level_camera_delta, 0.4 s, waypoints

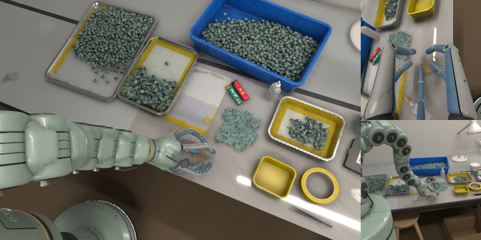R 9 779 199, 67 73 11, -72 68 -12, 50, tips 0 -31 191, 30 -10 191, 18 25 192, -19 26 191, -29 -10 192. Camera 808, -8 92 38, 100 8 0

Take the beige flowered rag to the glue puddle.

R497501497500500500504i500500500m502503501r498503502l500500500
